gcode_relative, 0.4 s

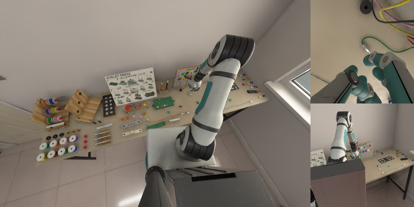R 573 -214 125, 10 -3 -99, -2 -100 3, 38, tips 0 28 100, 16 -5 146, 16 21 147, -16 21 146, -15 -5 147. Base. Camera 8 180 917, 48 -4 -88, -8 -100 0

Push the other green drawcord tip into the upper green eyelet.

G91 G1 X6.7 Y-0.3 Z-50.7 A0.4 B2.0 C2.7 S38.0
